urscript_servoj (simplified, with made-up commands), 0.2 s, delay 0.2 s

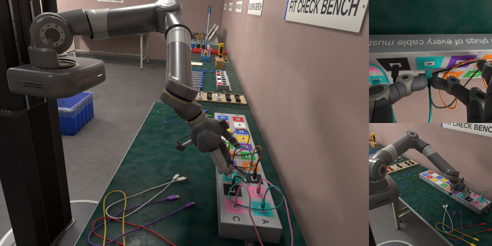R joints -39 77 -65 115 -28 -82 16, 678 -59 840, 57 19 -80, -17 98 12, 5, tips 0 -17 159, 30 94 176, 0 11 160, -30 95 177. Torso joints 786. Base. Camera 689 -799 1280, -20 90 -39, 97 24 6
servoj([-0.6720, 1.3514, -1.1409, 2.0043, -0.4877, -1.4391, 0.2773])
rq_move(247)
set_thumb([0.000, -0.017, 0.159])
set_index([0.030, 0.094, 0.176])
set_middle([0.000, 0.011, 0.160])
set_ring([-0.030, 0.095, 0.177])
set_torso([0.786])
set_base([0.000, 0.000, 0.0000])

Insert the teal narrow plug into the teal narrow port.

servoj([-0.6709, 1.3538, -1.1366, 2.0034, -0.4832, -1.4384, 0.2765])
rq_move(255)
set_thumb([0.000, -0.010, 0.154])
set_middle([0.000, 0.001, 0.155])
set_ring([-0.030, 0.094, 0.177])
set_base([0.000, 0.000, 0.0002])
